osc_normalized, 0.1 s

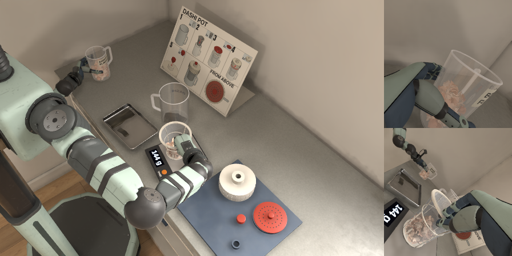R 366 -319 134, 24 46 -86, 39 76 52, 0, tips 13 31 106, 18 45 106, 3 43 106, -10 46 103. L 499 288 73, 93 -31 -19, -31 -95 0, 81, tips 12 20 98, 18 -98 99, 3 -98 100, -11 -99 97. Base. Camera -142 -815 1130, 47 40 -78, 65 -76 0

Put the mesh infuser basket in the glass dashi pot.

[0.000, 0.000, 0.000, 0.000, 0.000, 0.000, 1.00, 0.009, 0.066, -0.036, -0.003, -0.032, -0.017, 0.003, -0.013, -0.007, -0.001, 0.004, -0.007, -0.026, 0.007, 0.018, 0.000, 0.000, 0.000, -1.00, 0.000, 0.000, 0.000, 0.000, 0.000, 0.000, 0.000, 0.000, 0.000, 0.000, 0.000, 0.000, 0.000, 0.000, 0.000]
